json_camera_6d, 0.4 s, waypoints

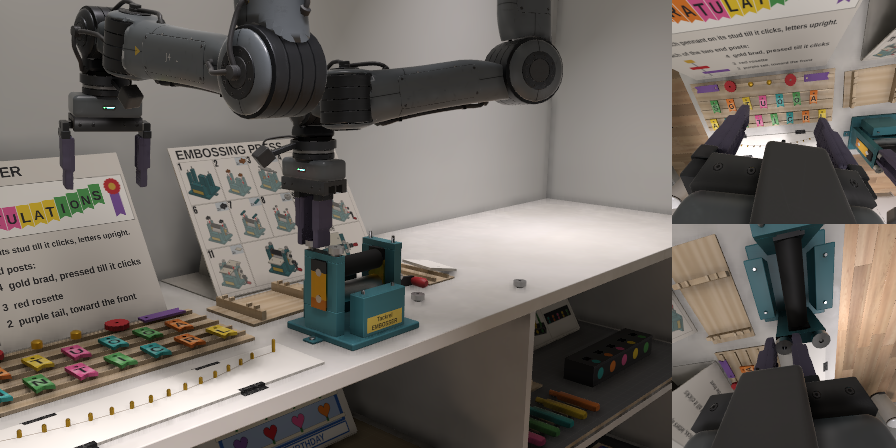R -34 21 1190, 0 98 20, 71 14 -69, 24. L -338 -67 1129, -8 96 27, 88 -6 46, 94. Base. Camera 413, 1 -98 -20
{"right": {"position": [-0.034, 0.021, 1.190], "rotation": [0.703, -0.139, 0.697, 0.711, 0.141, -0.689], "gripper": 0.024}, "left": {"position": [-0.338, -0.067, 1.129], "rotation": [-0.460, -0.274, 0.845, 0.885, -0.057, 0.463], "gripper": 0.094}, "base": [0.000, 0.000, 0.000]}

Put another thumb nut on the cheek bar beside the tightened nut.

{"right": {"position": [-0.034, 0.022, 1.189], "rotation": [1.000, 0.009, -0.022, -0.023, 0.196, -0.980], "gripper": 0.000}, "left": {"position": [-0.338, -0.067, 1.129], "rotation": [-0.460, -0.274, 0.845, 0.885, -0.057, 0.463], "gripper": 0.094}, "base": [0.000, 0.000, 0.000]}
